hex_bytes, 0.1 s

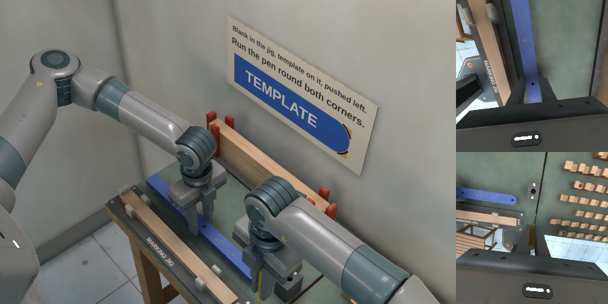R 60 926 529, -2 100 -2, 66 0 -75, 12. L -71 1034 765, 0 100 0, 75 0 67, 33. Base. Camera 1861, 0 72 70, 100 1 0

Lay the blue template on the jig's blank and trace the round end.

800800800800800800FF57FB76F763800800800FFD800800800
